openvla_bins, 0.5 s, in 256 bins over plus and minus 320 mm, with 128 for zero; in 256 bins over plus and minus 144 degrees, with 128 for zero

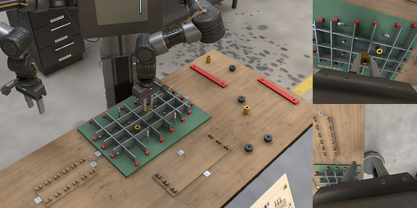R -456 12 1342, 0 74 68, -84 -37 40, 50. L -38 8 1455, 0 73 68, -74 46 -49, 23. Base. Camera 1124, 1 -74 -68

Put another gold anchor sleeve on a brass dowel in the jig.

128 128 128 128 128 128 116 101 134 132 128 128 128 0 128 128 128
